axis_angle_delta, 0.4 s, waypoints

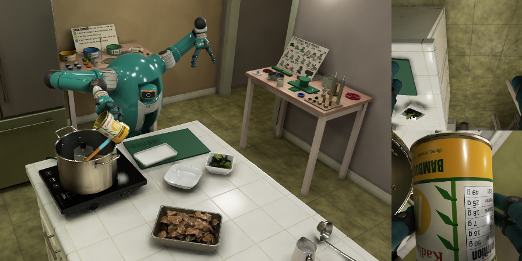R 522 -613 339, 84 -44 -32, 51 45 73, 77, tips 0 -50 145, 12 44 147, -12 44 147. L 278 309 306, 28 -11 -95, 35 94 0, 126, tips 0 75 145, 12 -74 146, -12 -74 146. Base. Camera 1621 -1476 1115, -53 69 -50, 77 63 6

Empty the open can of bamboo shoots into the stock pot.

right position: 0.2 -1.4 1.3; rotation: -0.65 0.69 -0.30 17.5; gripper: 6.2; thumb: 0.0 2.5 -0.2; index: 0.0 -2.0 -0.2; middle: 0.0 -2.0 -0.2
left position: 0.0 0.0 0.0; thumb: 0.0 0.0 0.0; index: 0.0 0.0 0.0; middle: 0.0 -0.1 0.0
base: 0.0 0.0 0.0
